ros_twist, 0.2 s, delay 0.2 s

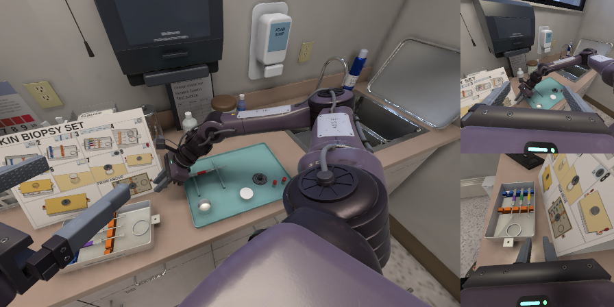R 522 -225 95, 41 61 -68, 83 -55 0, 23. L 329 -66 442, 33 -90 -29, -94 -33 -5, 110. Base. Head -53 45. Camera 105 -67 625, 43 -56 -71, -79 -61 0

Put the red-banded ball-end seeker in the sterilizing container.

right_twist: {linear: {x: -0.047, y: -0.218, z: -0.003}, angular: {x: 0.01, y: 0.00, z: 0.04}}
right_gripper: {position: 0.023}
left_twist: {linear: {x: 0.000, y: 0.000, z: 0.000}, angular: {x: 0.00, y: 0.00, z: 0.00}}
left_gripper: {position: 0.110}
cmd_vel: {linear: {x: 0.000, y: 0.000}, angular: {z: 0.00}}
head: {pan: 0.00, tilt: 0.00}
